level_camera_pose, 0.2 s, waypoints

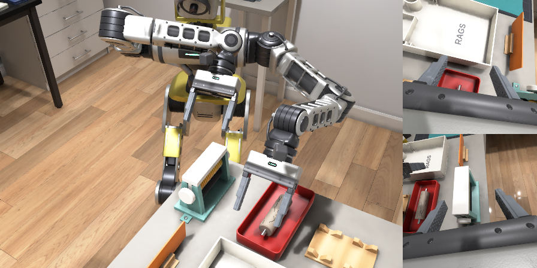R 2 614 803, -29 65 -70, -92 0 39, 90. L 109 672 560, -35 70 -62, -87 0 49, 80. Base. Camera 1599, -1 63 78, 100 2 0
R501653451471565430408500539090 L527668390465570438413500549080 B500500500

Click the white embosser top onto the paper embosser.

done
